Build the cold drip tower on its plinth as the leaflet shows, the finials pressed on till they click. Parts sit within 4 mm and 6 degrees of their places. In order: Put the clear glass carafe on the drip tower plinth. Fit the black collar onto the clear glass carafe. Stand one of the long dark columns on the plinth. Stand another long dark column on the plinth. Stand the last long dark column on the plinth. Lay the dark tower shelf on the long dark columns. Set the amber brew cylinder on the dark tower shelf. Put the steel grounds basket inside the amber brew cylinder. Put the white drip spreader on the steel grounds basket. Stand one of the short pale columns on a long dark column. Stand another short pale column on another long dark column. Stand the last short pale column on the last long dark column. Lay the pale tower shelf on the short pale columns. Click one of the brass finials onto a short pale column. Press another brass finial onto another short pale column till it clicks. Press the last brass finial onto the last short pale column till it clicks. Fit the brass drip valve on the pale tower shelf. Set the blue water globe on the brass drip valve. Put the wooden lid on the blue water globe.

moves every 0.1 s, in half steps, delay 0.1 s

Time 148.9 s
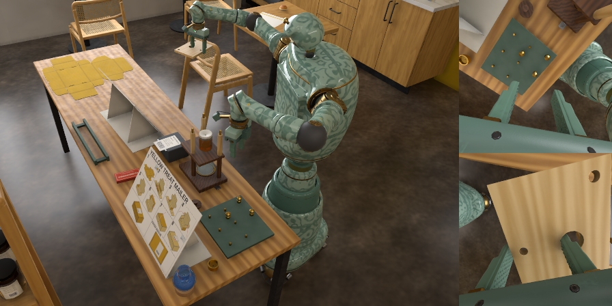C541 R471744743500600500419500558066e541699741 L516741533500600500555500584048e570681484

B503523477
B503517483
B502511489
hold
hold
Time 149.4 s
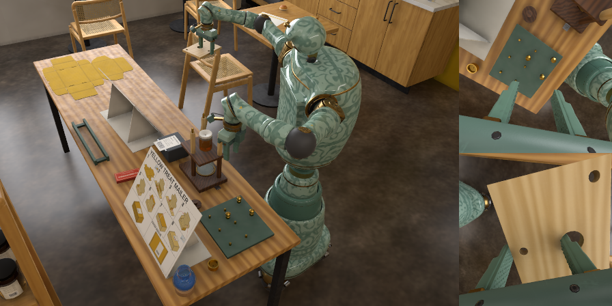C541 R480744742500600500423500564066e551699734 L512741529500600500560500580048e561681475

hold
hold
hold
R503478482500502500500
R506458462500504502500
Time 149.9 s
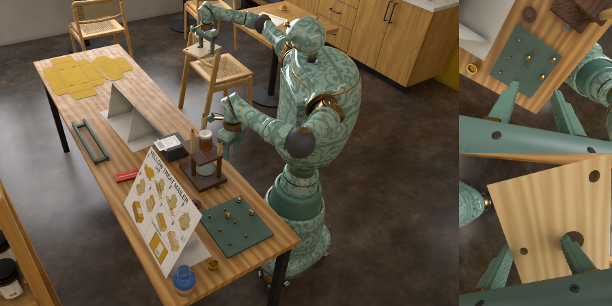C541 R481744742501600500423500564066e551699734 L512741529500600500560500580048e561681475

R506454432500510502500
R509462405500518500500
R510474393500528498500
R510480391500534498500
R510488397498538500500
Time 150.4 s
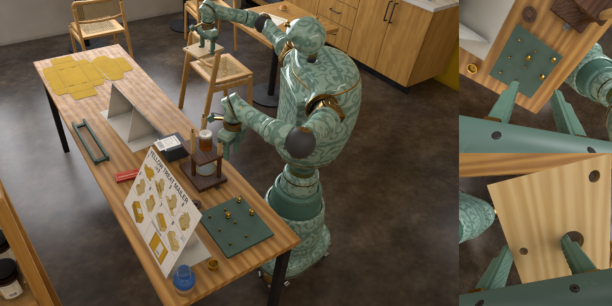C541 R482735721500600501434499575066e551697734 L512741529500600500560500580048e561681475

R509492403498540500500
R509494409498540500500
R507494409500538498500
R507496409500540500500
R509498409500540500500
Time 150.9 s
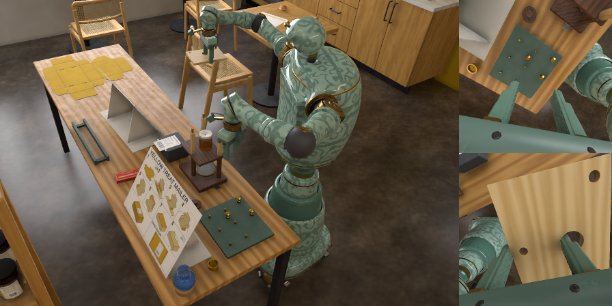C541 R484733696500600501465499594066e545696731 L512741529500600500560500580048e560681475

R509500409500538500500
R509500411500538500500e457490474
R509500409498540500500
R509500411498540500500
R507502411500540500500
